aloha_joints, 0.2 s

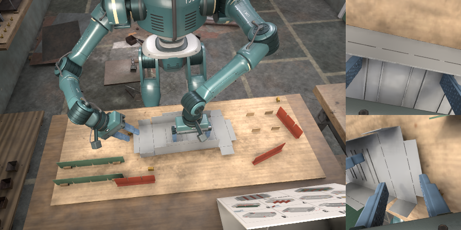R joints 42 44 -36 89 -87 86 -155, 483 -196 79, -2 65 -76, 3 -76 -65, 44. L joints 96 10 -116 76 -78 67 -115, 502 25 47, 1 0 -100, 3 -100 0, 110. Torso joints 365. Base. Camera 979 -67 833, -60 3 -80, 9 100 -2
[1.673, 0.174, -2.018, 1.334, -1.365, 1.177, -2.010, 1.00, 0.728, 0.770, -0.620, 1.550, -1.517, 1.509, -2.700, 0.40, 0.365, 0.000, 0.000, 0.000]

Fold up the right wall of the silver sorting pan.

[1.636, 0.181, -2.034, 1.329, -1.378, 1.141, -2.019, 1.00, 0.735, 0.764, -0.623, 1.539, -1.519, 1.513, -2.702, 0.40, 0.364, 0.000, 0.000, 0.000]
